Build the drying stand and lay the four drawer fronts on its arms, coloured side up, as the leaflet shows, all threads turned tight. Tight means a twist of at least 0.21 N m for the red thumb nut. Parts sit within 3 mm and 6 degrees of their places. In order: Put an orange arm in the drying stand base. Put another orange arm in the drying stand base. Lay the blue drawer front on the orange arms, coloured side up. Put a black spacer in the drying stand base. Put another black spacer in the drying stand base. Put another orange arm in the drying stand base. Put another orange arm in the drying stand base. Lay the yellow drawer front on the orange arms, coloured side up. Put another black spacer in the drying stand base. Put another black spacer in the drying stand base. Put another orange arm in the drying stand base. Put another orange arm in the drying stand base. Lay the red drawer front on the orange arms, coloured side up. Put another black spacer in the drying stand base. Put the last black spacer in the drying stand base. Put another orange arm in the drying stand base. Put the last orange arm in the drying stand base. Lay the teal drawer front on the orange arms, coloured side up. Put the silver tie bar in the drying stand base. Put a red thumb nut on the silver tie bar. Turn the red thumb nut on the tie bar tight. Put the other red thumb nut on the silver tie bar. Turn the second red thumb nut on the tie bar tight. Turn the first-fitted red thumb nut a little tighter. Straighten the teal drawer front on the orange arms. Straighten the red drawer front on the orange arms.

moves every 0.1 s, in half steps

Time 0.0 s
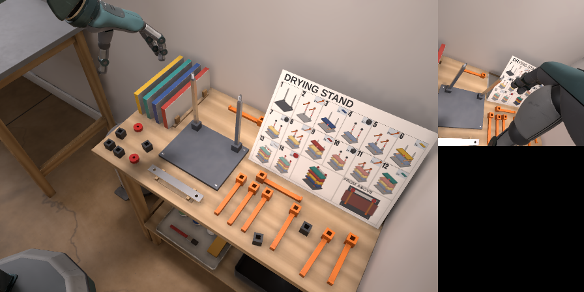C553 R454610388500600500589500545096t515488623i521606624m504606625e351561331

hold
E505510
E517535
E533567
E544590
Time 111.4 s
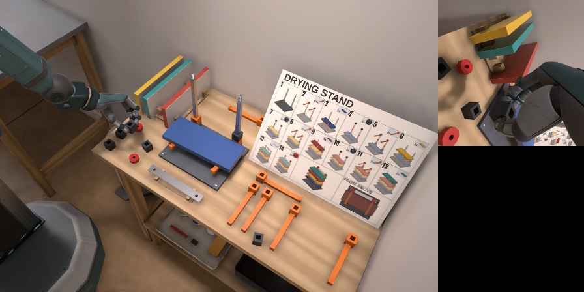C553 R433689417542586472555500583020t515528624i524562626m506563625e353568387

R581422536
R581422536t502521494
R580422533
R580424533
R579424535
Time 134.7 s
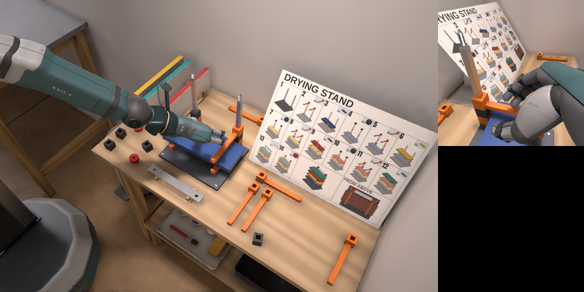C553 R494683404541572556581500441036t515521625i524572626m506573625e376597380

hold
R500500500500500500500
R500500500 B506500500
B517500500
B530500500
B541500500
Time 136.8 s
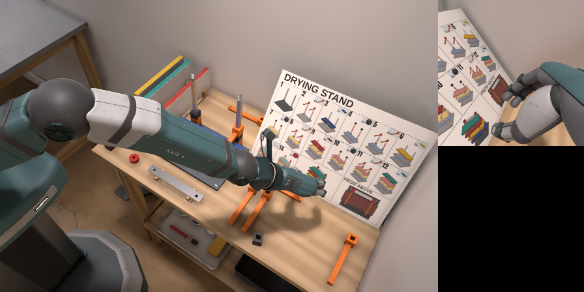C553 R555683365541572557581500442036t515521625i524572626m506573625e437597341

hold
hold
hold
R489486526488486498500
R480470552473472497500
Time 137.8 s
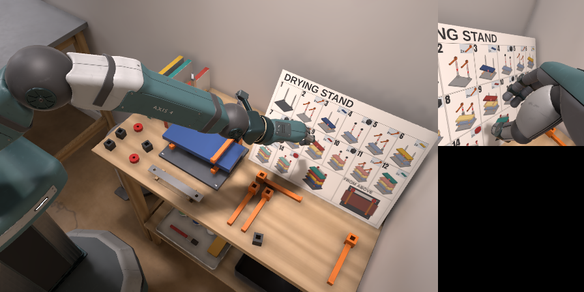C553 R545671389526590534597476491036t515521625i524572626m506573625e430588349

R463452597455450489500
R461454597456450487500
R461454597456450485500
R461454597457450483500
R459454596458450482500
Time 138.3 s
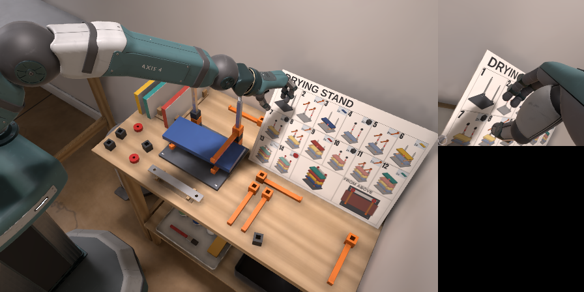C553 R535659412529595509585471544036t515521625i524572626m506573625e424584358

R459454596460450482500
R457458595460450480500
R456470593461450478500
R452490585466454476500
R454536561482468477500
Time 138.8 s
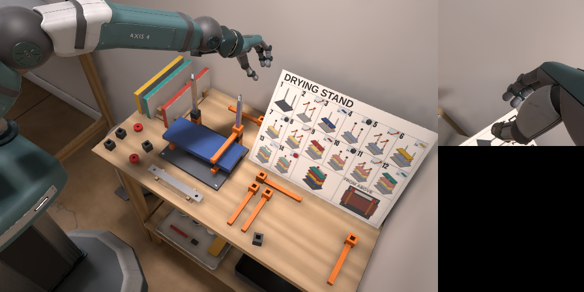C553 R525652434547588493552479583036t515521625i524572626m506573625e418582366

R459582533500486481500
R465608509511496487500
R474614502511500491500
R490614505506500496500
R509612511498498499500
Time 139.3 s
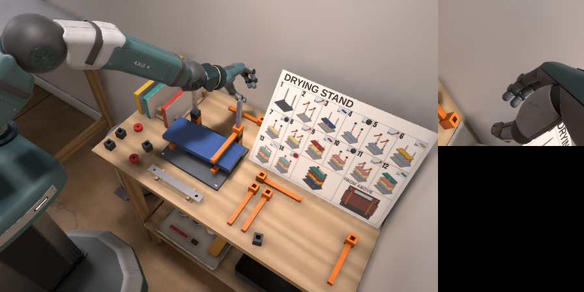C553 R519676437555584499547470583036t515521625i524572626m506573625e420588371

R530602518488496504500
R542586520481494506500
R542568518481492506500
R535552516484494505500
R525536513488496504500
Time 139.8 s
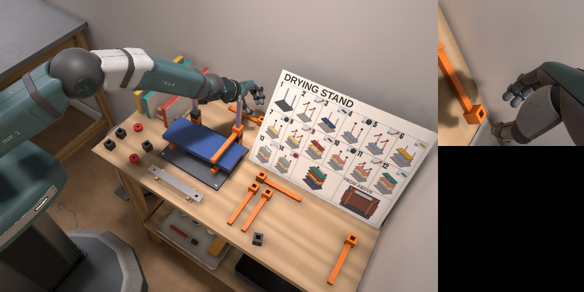C553 R529699442551586490544485589036t515521625i524572626m506573625e429609377

R516526508492496504500
R507514504
R502504501
hold
R500498500500500500500
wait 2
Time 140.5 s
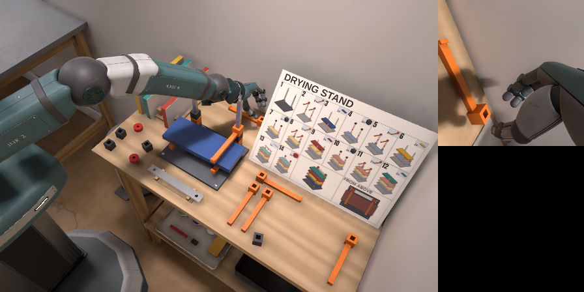C553 R531701442550586488543488590036t515521625i524572626m506573625e431615378

R501522503
R506542508
R510550508
R511542506
R510534501
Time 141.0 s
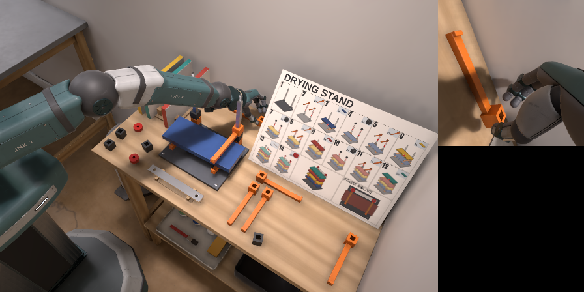C553 R532710444549586488543488590036t515521625i524572626m506573625e432624379

R509526499
R509518499
R507512498
R507512498
R507508498
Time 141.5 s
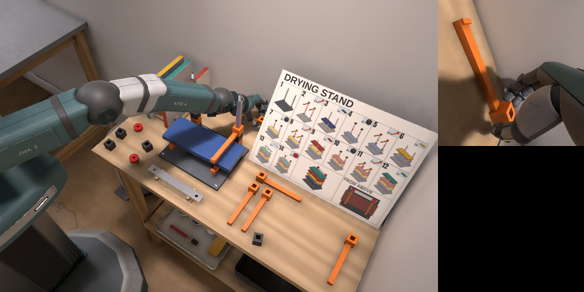C553 R535715443550586488543488589036t515521625i524572626m506573625e433631379

R503506499500500500500
hold
hold
R500498500
hold
hold
hold
R500498500
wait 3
Rt500512500i500488500m500488500
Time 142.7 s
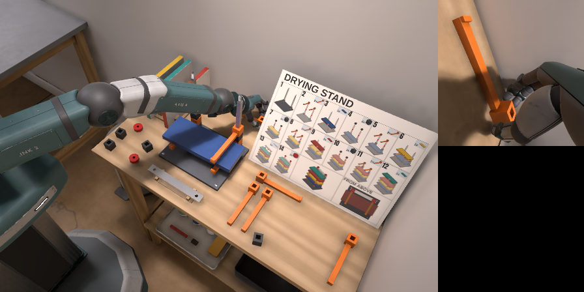C553 R535715443550586488543488589036t515521625i524572626m506573625e434632379

Rt500509498i499495499m500497499
Rt500504500i500495500m500497500
Rt500502499i500497499m500499500
Rt501513497i499490498m500492498
Rt503526491i498485495m500487495
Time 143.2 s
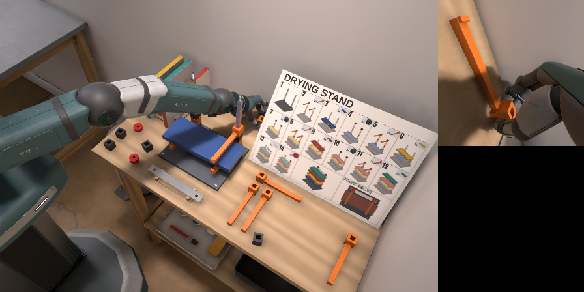C553 R535715443550586487543488589022t515528624i524565626m506565625e434632379

Rt504531487i497483494m499486494
hold
R500494500
R500484500t503529488
R500474500t503529489
